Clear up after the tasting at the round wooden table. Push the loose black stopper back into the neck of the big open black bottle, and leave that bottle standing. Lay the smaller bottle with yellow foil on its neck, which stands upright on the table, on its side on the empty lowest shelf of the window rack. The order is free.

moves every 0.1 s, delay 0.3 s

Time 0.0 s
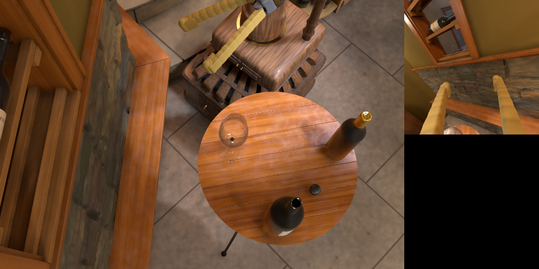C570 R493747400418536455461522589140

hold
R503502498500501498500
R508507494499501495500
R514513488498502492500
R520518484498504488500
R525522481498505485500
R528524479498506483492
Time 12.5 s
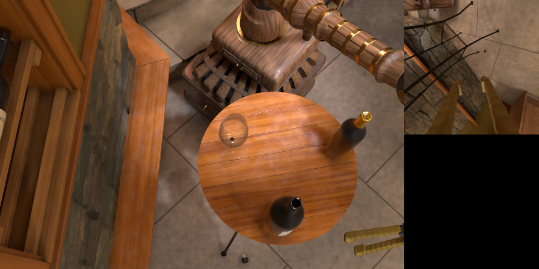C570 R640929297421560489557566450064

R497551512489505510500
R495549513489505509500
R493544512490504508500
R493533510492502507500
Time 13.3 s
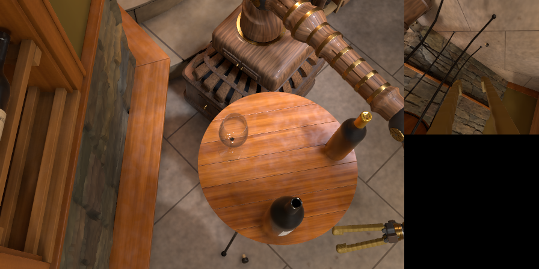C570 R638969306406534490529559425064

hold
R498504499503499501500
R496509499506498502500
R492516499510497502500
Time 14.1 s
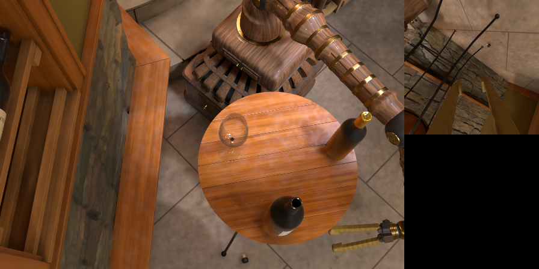C570 R635976307405530490528564428064

R487527496517494504500
R488527496516494504500
R487526497516494504500
R486526497517494504500
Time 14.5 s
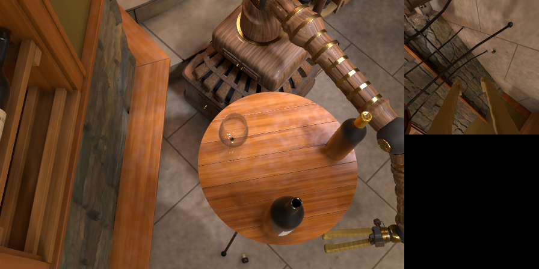C570 R630987306404527490528581448064

R485526496517494504500
R484526496517495504500
R484525496517495503500
R483525496517495503500
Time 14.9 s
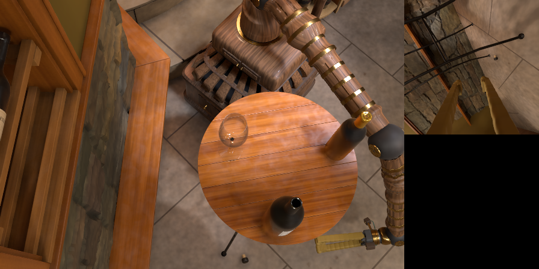C570 R625999304403523489526593473064

R482525496518495503500
R481524496518495503500
R480524496517495502500
R480523495517495502500
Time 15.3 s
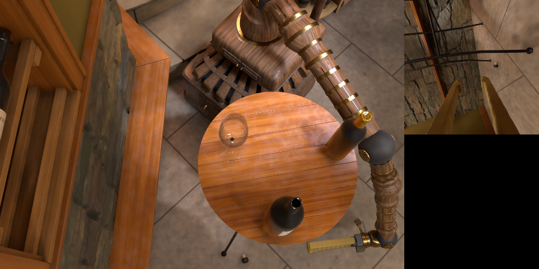C570 R618999302403521488521598499064

R479524495518495502500
R478524495518495502500
R478524495517496501500
R478523494517496501500
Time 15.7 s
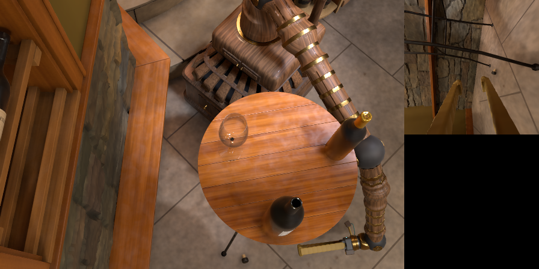C570 R609999300403521488517595526064

R478523494518495501500
R477523494518495501500
R478523493517495501500
R478523493517495501500
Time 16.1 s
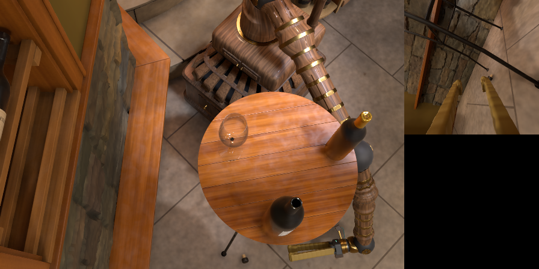C570 R600999298403521488513585551064

R478523492517495501500
R478523493517495501500
R478523494518494501500
R477522495518494501500
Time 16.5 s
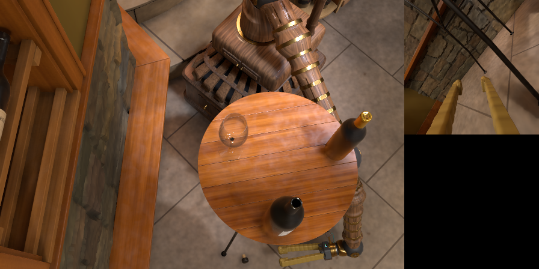C570 R590999295403523488507568573064

R478523497517494501500
R478523499517494501500
R477523502517494501500
R477523504517494502500
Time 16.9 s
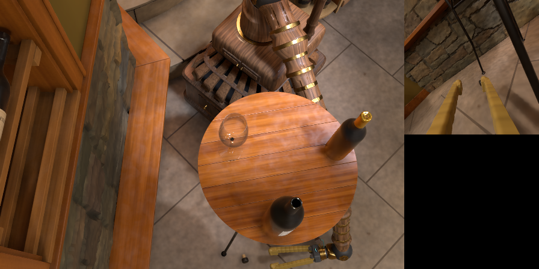C570 R580999292404524488501546589064

R479523507517494502500
R480522509515494501500
R484518509513495501500
R488514508510496501500
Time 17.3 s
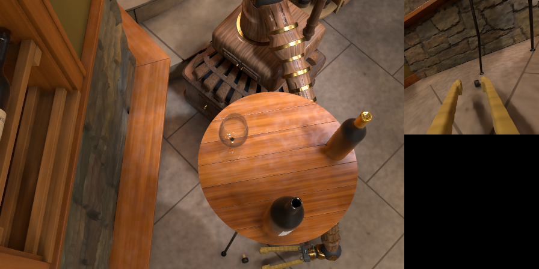C570 R571999293404525488493522597064

R493509506506498501500
R497503502
hold
hold
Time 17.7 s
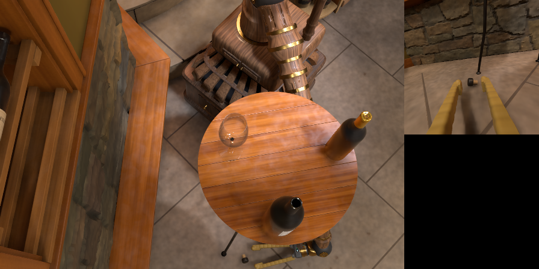C570 R564999297404526486486502599064

hold
hold
hold
hold
R495500499500499500500
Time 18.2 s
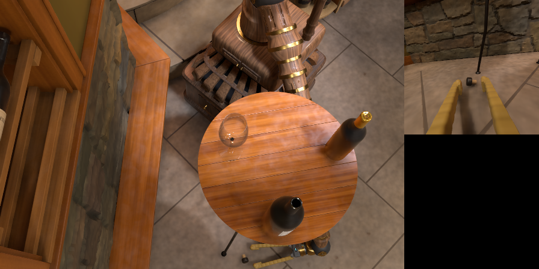C570 R563999297404526486486500599064

R490501499500498500497
R487502498500498500500
R487502497500498501496
R486503498500498501500
R486503498
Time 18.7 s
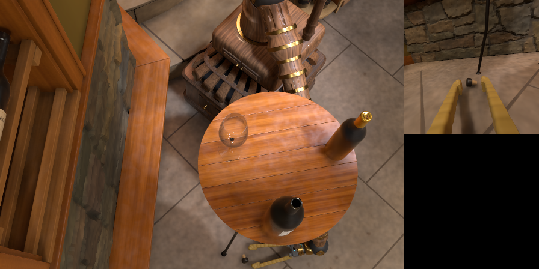C570 R560999297405526484484500599064

R487502497500498500497
R488502497500498501500
R490501498500498501500
R493501499
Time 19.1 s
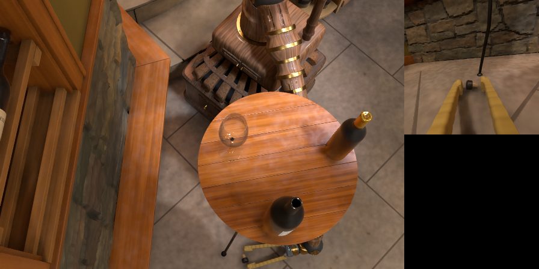C570 R554999296405525482482500598059

R497499498
hold
hold
R499500500499498502493
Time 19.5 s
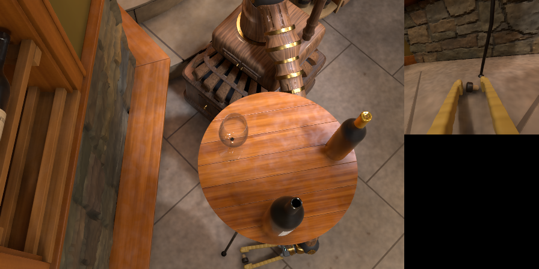C570 R551999295405524480479500598059

R499500500499497503477
hold
R500499500500499501500
hold
hold
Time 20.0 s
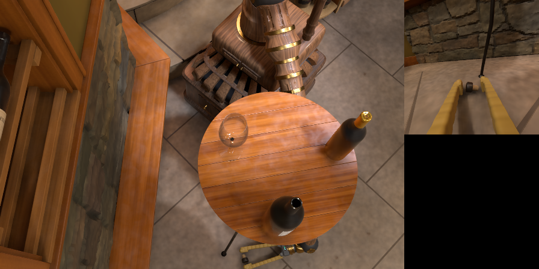C570 R550999295405522478478500598059

hold
hold
hold
R500500500500500500492
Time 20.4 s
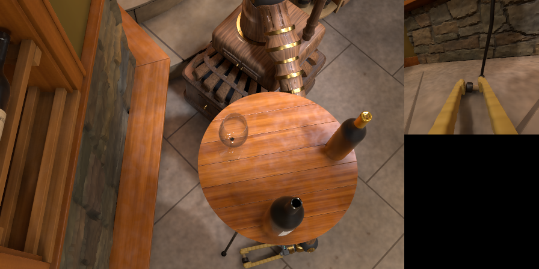C570 R550999295405521477477500597042

hold
hold
hold
hold
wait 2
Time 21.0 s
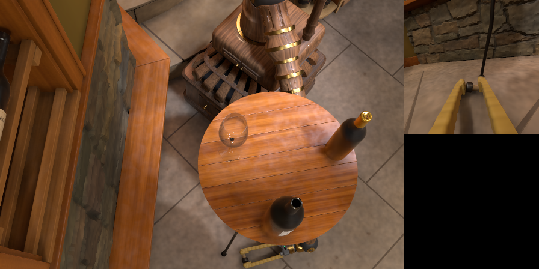C570 R550999295405521477477500597041

R506498501500501500500
R513496503500502499500
R520493504500503498500
R523492505500504498500
R525491505500505498500
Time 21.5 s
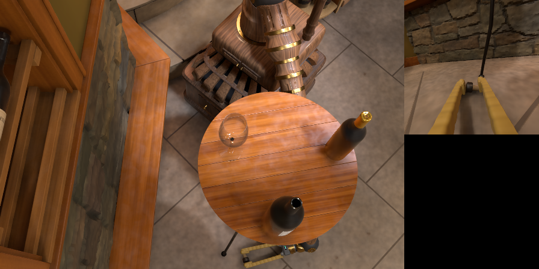C570 R552999295405521478477500597041

R525490504500505498500
R525482500501504498500
R527474496501503499500
R531467494501502500500
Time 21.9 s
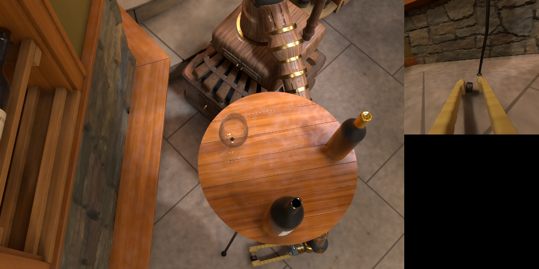C570 R562999297404524483482501598041

R533465495501502502500
R532467497501501502500
R526473499501501502500
R519480500501500502500
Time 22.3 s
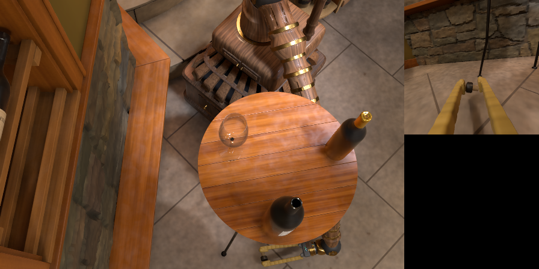C570 R574999296404525485485500599041

R512487501
R505494500500500501500
hold
hold
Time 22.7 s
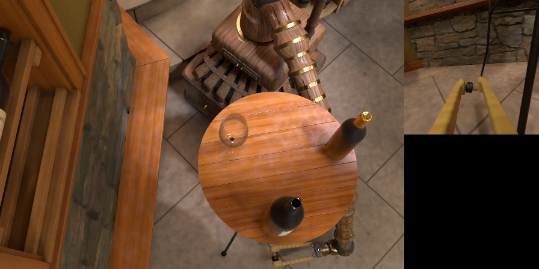C570 R585999295404523486485498599041

hold
R508491501500499501500
R518481502500499502500
R528471503501499503500
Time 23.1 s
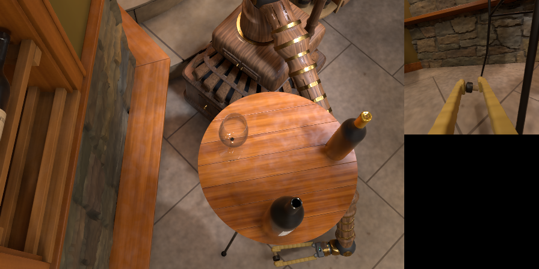C570 R585999295403522486485498599041

R534464504501498504500
R537458504501498504500
R537457505501498504500
R535456505501499503500
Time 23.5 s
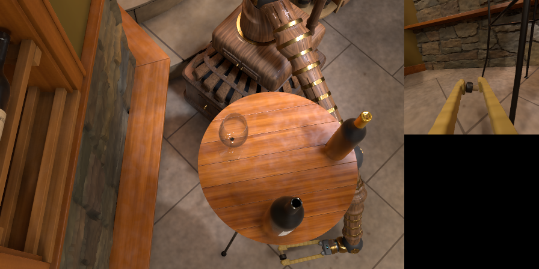C570 R594999296403519483482497598041

R534454505501499503500
R531452503
R529451503501501501500
R525450502502502500500
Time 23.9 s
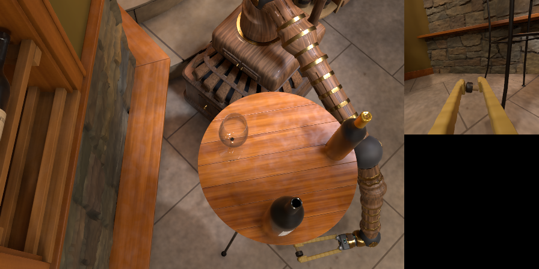C570 R610999298403515479478495597041

R524449501502502499500
R521447500502502498500
R518446500502503497500
R515446499502503496500
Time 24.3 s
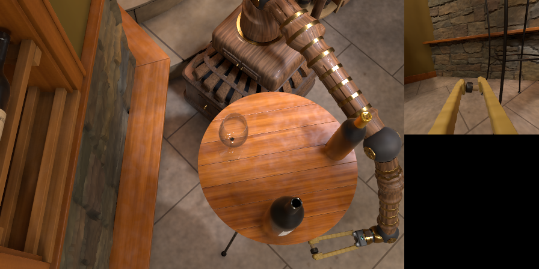C570 R622998300403514479477493597041

R513445499502503496500
R510444499502503495500
R508444499502503495500
R506444498502503495500
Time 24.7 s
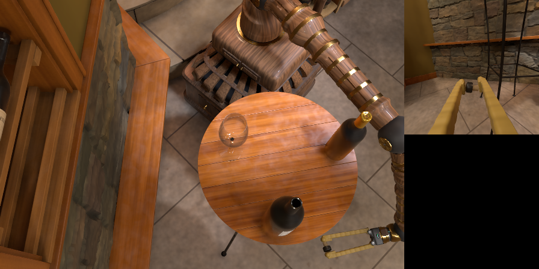C570 R629975300404520481479491597041

R505444498502503494500
R503444498501503494500
R502444498501502494500
R501444498501502494500
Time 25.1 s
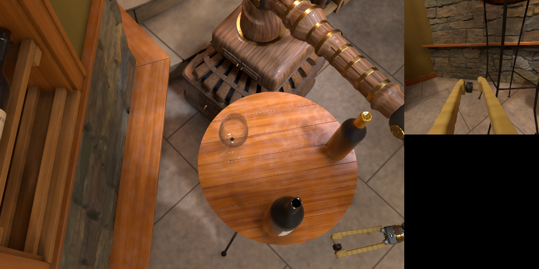C570 R632951299405528484481490598041

R501443498501502494500
R501443498501502493500
R501444498501501493500
R501444498500501493500
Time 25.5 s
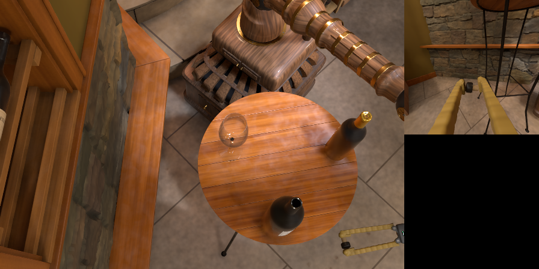C570 R633927298408537487482491598041

R501444498500501493500
R502444498500501493500
R503444498500501493500
R503444498500501493500
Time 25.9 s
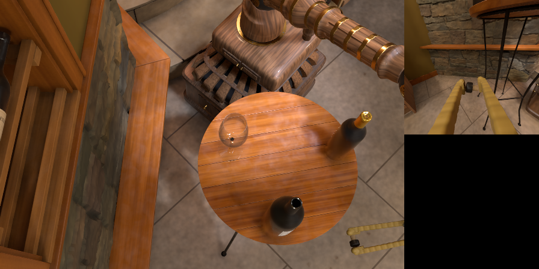C570 R634903297412546488482492598041

R501444499500500493500
R500444501499500493500
R498444502499500492500
R494445504500500492500
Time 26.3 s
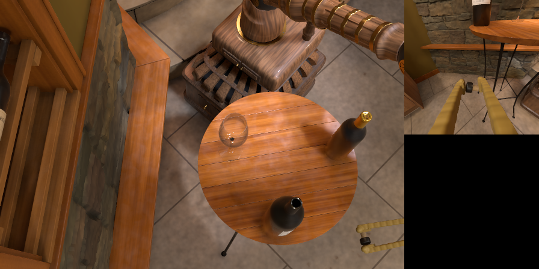C570 R635879296418555488482494598041

R490446507500500492500
R484448512500500492500
R477453517501499491500
R469460521501499491500
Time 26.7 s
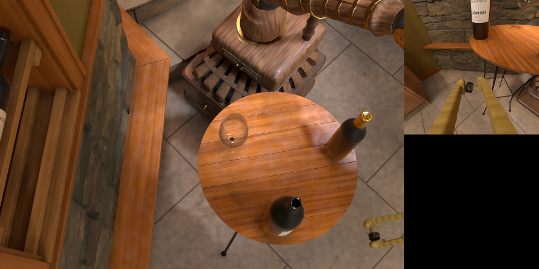C570 R634858297424563487481497598041

R463468525502500492500
R459477528502501493500
R456484529502502493500
R454489530502502493500
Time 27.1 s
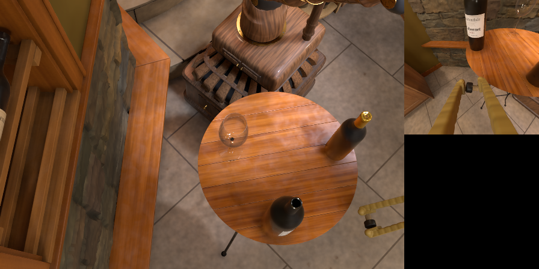C570 R622837305434574486479499598041

R453493530503501494500
R453497529503501494500
R456500527502502495500
R464500521501502496500
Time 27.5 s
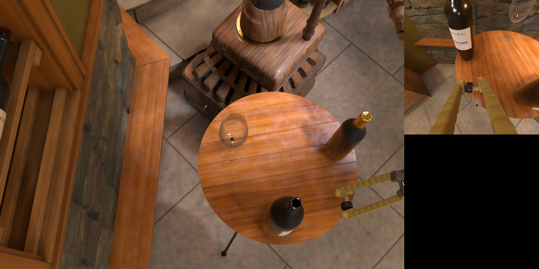C570 R603830318442580489480499598041

R475500515501501497500
R487500508
hold
hold
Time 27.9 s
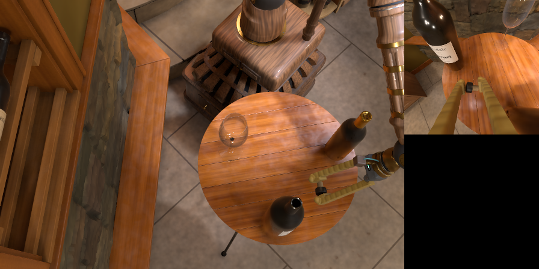C570 R586830328448585491481499598041

hold
R493500502
R484501505500501499500
R474503510500501497500
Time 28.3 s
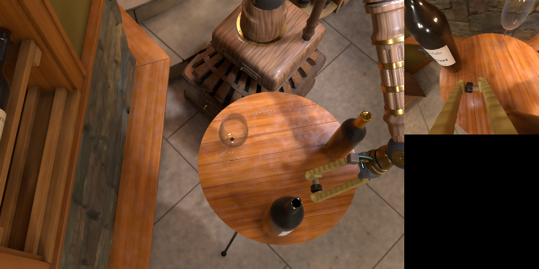C570 R584831329448585492482498598041

R466505513501501496500
R459504514500501496500
R455504514500502496500
R454505513500502496500
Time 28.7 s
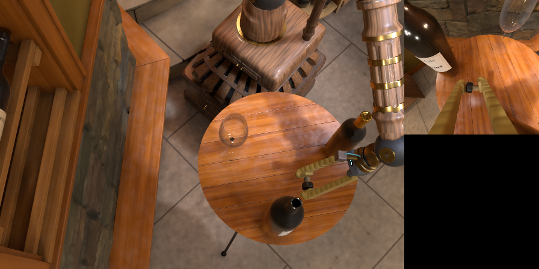C570 R575832332450586493483498598041

R456507511499501497500
R464513508499501498500
R475517505500501499500
R486520503
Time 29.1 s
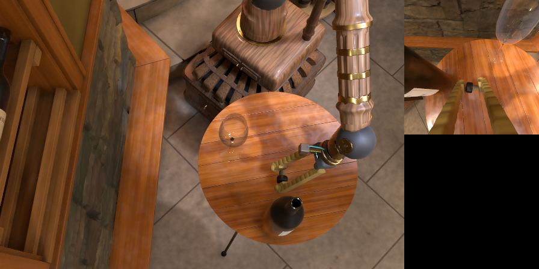C570 R559834337456589494484499599041

R493519500
R497515500
R499510500500500500516
R500505500
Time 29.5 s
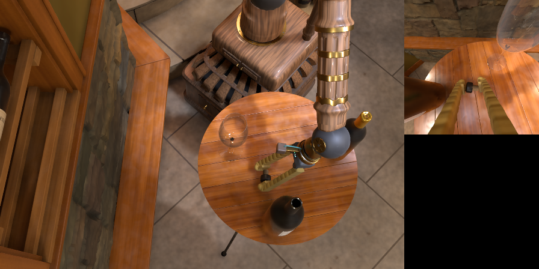C570 R547842339458591494486500599041

hold
hold
hold
hold
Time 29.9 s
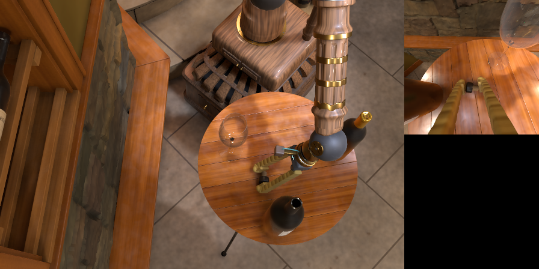C570 R546846339458590494486500599041

hold
hold
R501492499500500500505
R501483499
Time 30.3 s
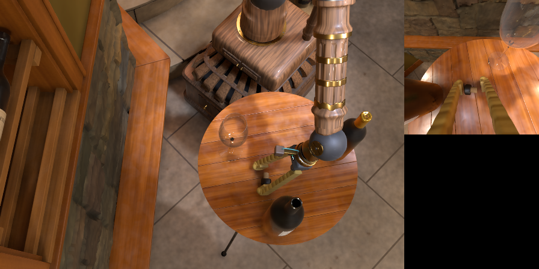C570 R546846339458591494486500599057

R502475499499501499500
R502473500499504499500
R502478502498509498500
R502487504496514497500
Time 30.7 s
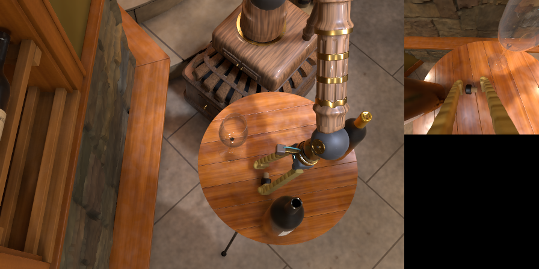C570 R546842339458590494486500599057

R502493505496516496500
R502494504496517495500
R502495503496518495500
R502497502496518496500
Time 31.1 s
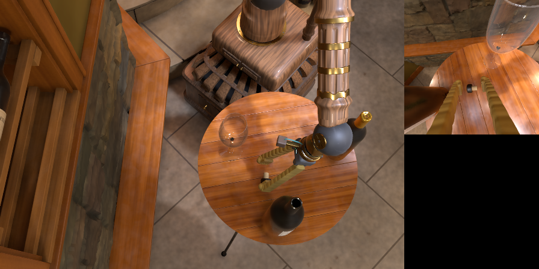C570 R548833340461592496501505600062

R502498501496517496500
R502498500496517495500
R502498499496517495500
R501499499496517496500
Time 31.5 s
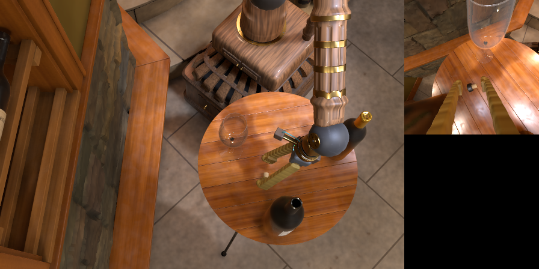C570 R548831341466594500527510596062

R501499499496517496500
R502499499496518495500
R502499498496518495500
R501500498496517496500
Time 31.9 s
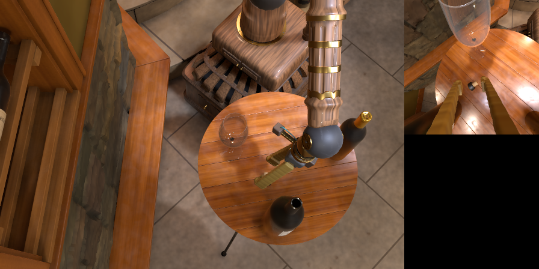C570 R549831341473596501551513585062

R501500498497517496500
R501499498497518495500
R501499497497518495500
R502499497497517495500
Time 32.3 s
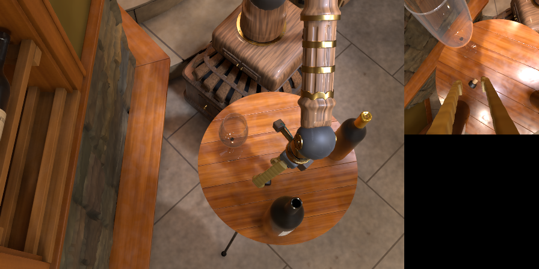C570 R550831340479598502572514568062

R502500497497517496500
R501500497497518496500
R501500497497518495500
R500501497498517495500
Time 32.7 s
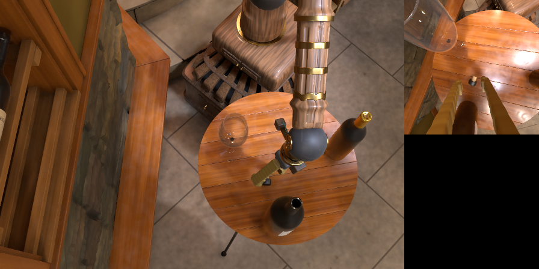C570 R550830339487599502588511545062

R500502496498517496500
R499504496498517496500
R499504497498516496500
R499505498499514496500
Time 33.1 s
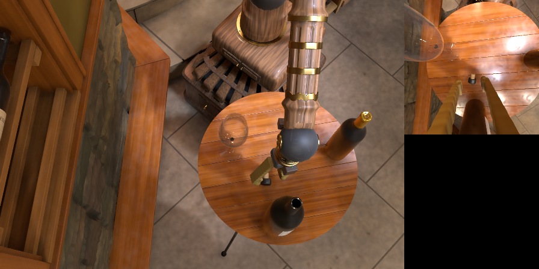C570 R551831338493600501597506523062

R499504499499510497500
R499503499499506499500
hold
R500500499500501500500
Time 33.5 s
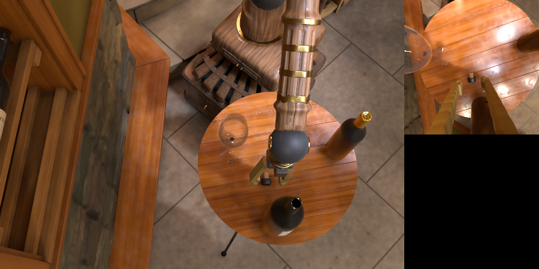C570 R550833336499600500600501498062

hold
hold
hold
hold
